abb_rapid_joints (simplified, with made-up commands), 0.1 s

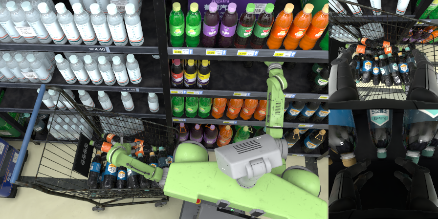R joints -10 17 67 36 10 -34 -81, 823 -59 1272, 98 19 0, -19 98 1, 54, tips 18 -35 147, 18 35 147, -18 35 147, -18 -35 147. L joints 91 5 12 116 107 -160 102, 208 585 953, 53 16 -83, 20 -98 -6, 126, tips 18 74 147, 18 -74 147, -18 -74 147, -18 74 147. Torso joints 715. Base. Camera -257 151 2432, 44 17 -88, 27 -96 -5
T_ROB_R: MoveAbsJ [-10.4,16.6,66.6,36.2,9.6,-34.3,-81.5], v10, fine, tool0;
T_ROB_R: g_MoveTo 54.4;
T_ROB_R: Set_thumb [18.1,-35.3,147.0];
T_ROB_R: Set_index [18.4,35.1,146.9];
T_ROB_R: Set_middle [-18.4,35.1,146.7];
T_ROB_R: Set_ring [-18.4,-34.9,146.7];
T_ROB_L: MoveAbsJ [91.0,4.8,12.3,115.6,106.8,-159.7,101.6], v10, fine, tool0;
T_ROB_L: g_MoveTo 126.1;
T_ROB_L: Set_thumb [18.4,74.0,146.6];
T_ROB_L: Set_index [18.4,-74.1,146.5];
T_ROB_L: Set_middle [-18.4,-74.1,146.5];
T_ROB_L: Set_ring [-18.4,74.1,146.5];
Set_torso [714.7];
Set_base [0.0,0.0,0.0];

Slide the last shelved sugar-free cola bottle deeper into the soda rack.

T_ROB_R: MoveAbsJ [-15.1,14.1,68.3,38.1,-0.2,-36.1,-72.2], v300, fine, tool0;
T_ROB_R: g_MoveTo 54.8;
T_ROB_R: Set_thumb [18.1,-36.1,146.5];
T_ROB_R: Set_index [18.4,35.0,146.9];
T_ROB_R: Set_middle [-18.4,34.9,146.8];
T_ROB_R: Set_ring [-18.4,-34.7,146.8];
T_ROB_L: MoveAbsJ [90.9,4.9,12.1,115.6,106.5,-159.4,101.4], v10, fine, tool0;
Set_base [0.0,0.1,0.0];
